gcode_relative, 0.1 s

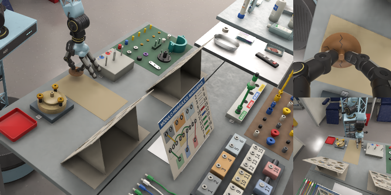R 497 96 71, 0 0 -100, 100 8 1, 8, tips 0 -18 175, 30 117 163, 0 13 177, -30 115 166. Base. Camera 1143 -1217 1239, -13 73 -67, 93 33 18

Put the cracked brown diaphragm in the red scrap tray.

G91 G1 X-2.4 Y-17.4 Z17.7 A0.0 B-0.1 C-1.0 S0.0
M100 (index) 0.0 -1.8 1.4
M100 (ring) 0.0 -2.3 1.8
